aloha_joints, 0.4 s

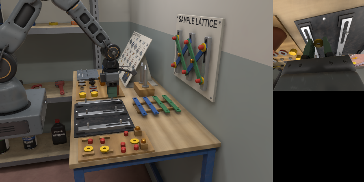R joints -8 28 115 -1 38 11, 468 55 68, 0 -1 -100, -5 -100 1, 28. Torso joints 476. Base. Camera 298 -921 440, 26 90 -34, 96 -28 0
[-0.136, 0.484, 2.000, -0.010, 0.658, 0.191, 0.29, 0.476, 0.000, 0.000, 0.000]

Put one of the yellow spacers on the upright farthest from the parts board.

[-0.214, 0.527, 1.959, -0.001, 0.655, 0.262, 0.00, 0.476, 0.000, 0.000, 0.000]
